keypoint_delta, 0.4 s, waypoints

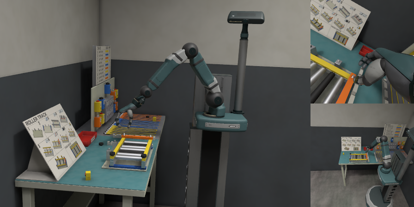R -163 493 1823, -4 96 -28, -99 0 14, 38, tips 15 20 124, 24 73 126, 6 73 125. Base. Camera 628, 1 19 98, 100 -4 0

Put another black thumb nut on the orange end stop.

R501499499499501500499501499t500500500i500499500m500500500 B442504421
